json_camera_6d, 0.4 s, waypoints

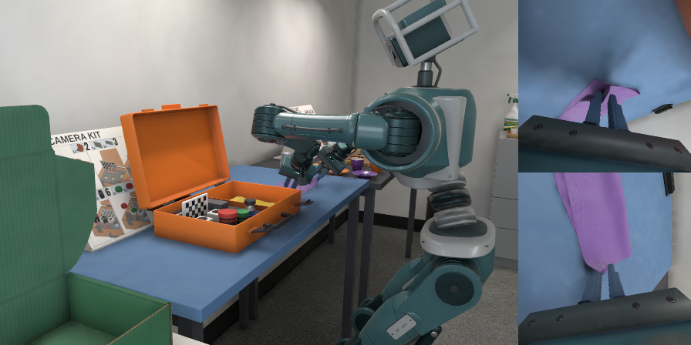R 215 19 1747, -61 68 41, -66 -72 22, 13. L 102 56 1560, -24 66 71, -95 -32 -3, 13. Base. Camera 417, 1 -98 -21
{"right": {"position": [0.215, 0.019, 1.747], "rotation": [-0.441, 0.134, -0.887, -0.661, -0.717, 0.221], "gripper": 0.013}, "left": {"position": [0.102, 0.056, 1.560], "rotation": [-0.205, 0.678, -0.706, -0.948, -0.317, -0.029], "gripper": 0.013}, "base": [0.000, 0.000, 0.000]}

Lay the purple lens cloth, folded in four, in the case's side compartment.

{"right": {"position": [0.233, -0.017, 1.732], "rotation": [-0.513, 0.109, -0.851, -0.683, -0.653, 0.328], "gripper": 0.013}, "left": {"position": [0.110, 0.021, 1.536], "rotation": [-0.054, 0.640, -0.766, -0.971, -0.212, -0.109], "gripper": 0.013}, "base": [0.000, 0.000, 0.000]}
